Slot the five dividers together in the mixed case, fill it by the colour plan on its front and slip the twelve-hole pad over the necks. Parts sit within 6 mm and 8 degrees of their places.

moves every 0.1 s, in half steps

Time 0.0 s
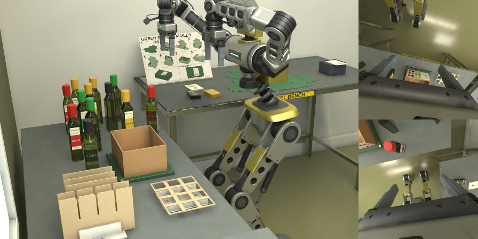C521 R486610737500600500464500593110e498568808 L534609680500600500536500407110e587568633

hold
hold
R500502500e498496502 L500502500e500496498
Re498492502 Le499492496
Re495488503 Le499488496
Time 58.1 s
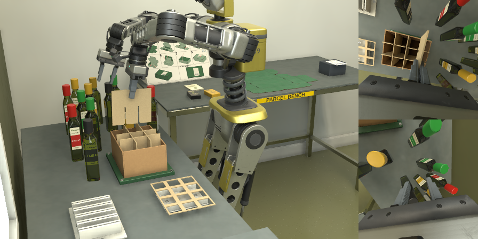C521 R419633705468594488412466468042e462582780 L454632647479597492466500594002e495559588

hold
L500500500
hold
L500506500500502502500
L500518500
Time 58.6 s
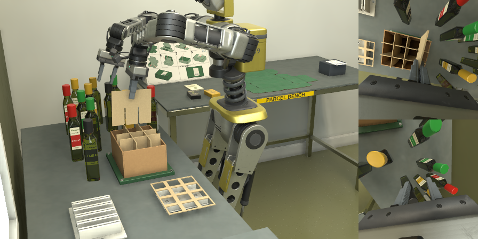C521 R419633706468594488412466468042e462582780 L454633647478597492467500594002e494559588

L500530500
L500540500
L502538500
L508526503
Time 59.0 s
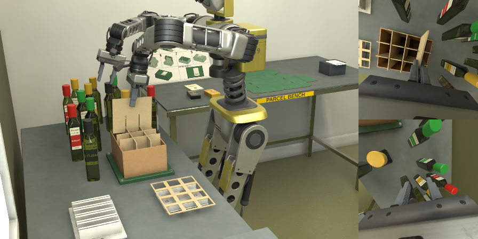C521 R419633706468594488412466468042e462582780 L454641647478597492467500594002e493563588

L508516503
L504516501501500496500
L498526500503500494500
L492536497503500492500
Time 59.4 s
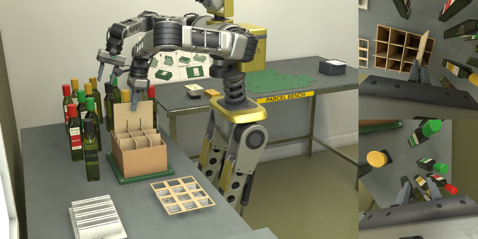C521 R419633706468594488412466468042e462582780 L454646647480598493467500594002e492566589

L492540497503500494500
L492542499501500496500
L496540499500500498500
L498538500
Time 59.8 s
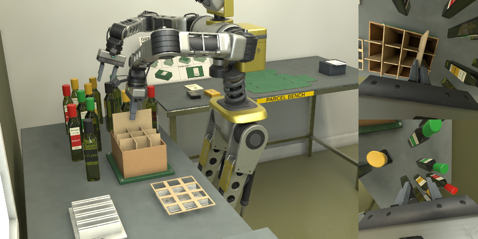C521 R419633706468594488412466468042e462582780 L453655647483598494467500594002e490572590

L500542500
L500552500e490522513
L500556500e490528513
L500548500e493530509
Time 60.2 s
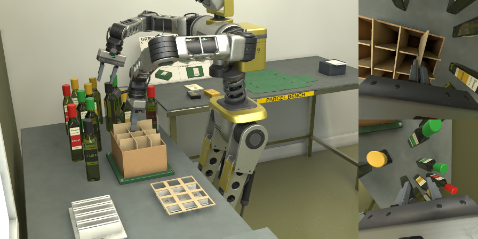C521 R419633706468594488412466468042e462582780 L453666647483598494467500594002e488577591

L500534500e495524507
L500522500e497514504
L500512500e500504500
hold
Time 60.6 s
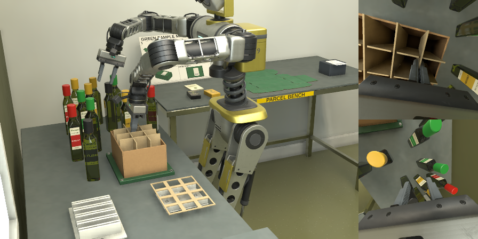C521 R420633706468594488412466468042e462582780 L453669647483598494467500594002e488580592

hold
hold
hold
L500500500
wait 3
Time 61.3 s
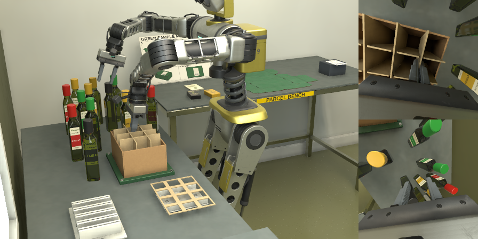C521 R419633706468594488412466468042e462583780 L453669647483598494467500594002e488580592

R502492498498502498514 L500500500500500500520
R509484493499502494500 L500498500
R527478484496506485500 L500490500
R549480473493510477500 L500476498
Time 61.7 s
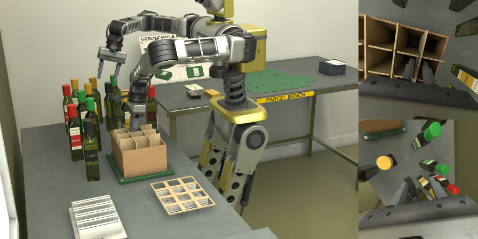C521 R423630703475596487408472472056e461582779 L453668647483598494467500594022e488580592

R570490462491514468500 L500458498
R579502455489514466500 L500444498500498498500
R575518461491514466500 L505444482503486496500
R561526471492512471500 L508452463505472493500
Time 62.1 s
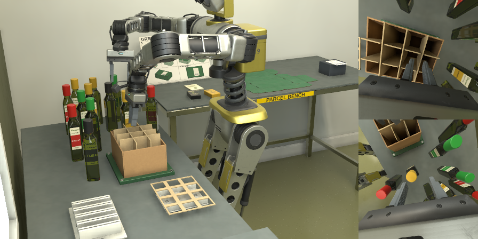C521 R439631695496598482402493483056e458582775 L454657644485599494460499592022e490574589

R537526481495508481500 L511462437508462489500
R518520490496504489500 L515468415508456487500
R507512497 L514478403508460489500e556488436
L513490399505470491500
